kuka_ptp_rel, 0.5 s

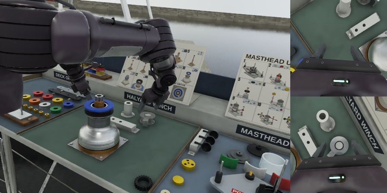R joints 88 17 -122 44 -36 35 -110, 703 -128 67, 19 43 -88, 91 -42 -1, 84. L joints 100 33 -123 96 -39 -6 -65, 571 95 83, 34 -25 -91, -60 -80 -1, 80. Torso joints 805. Base. Camera -148 -561 501, 82 44 -37, 50 -86 8

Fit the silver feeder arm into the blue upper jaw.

R: PTP_REL {A1 -1.25, A2 -0.38, A3 -0.17, A4 -0.85, A5 1.00, A6 -0.77, A7 -0.08}
L: PTP_REL {A1 -0.05, A2 -0.07, A3 0.00, A4 -0.19, A5 0.02, A6 0.12, A7 -0.06}
